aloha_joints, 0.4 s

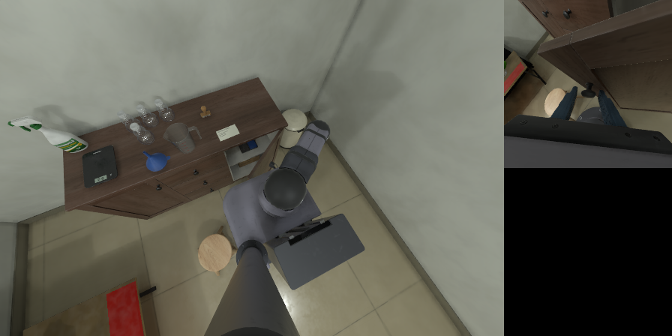R joints 57 103 93 -109 -37 23, 260 -19 635, 26 65 -71, 48 -73 -49, 52. Torso joints 915. Camera -8 125 1659, 34 -15 -93, -41 -91 0
[0.992, 1.791, 1.621, -1.903, -0.654, 0.407, 0.40, 0.915]

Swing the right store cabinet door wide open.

[1.008, 1.774, 1.639, -1.917, -0.646, 0.406, 0.47, 0.915]
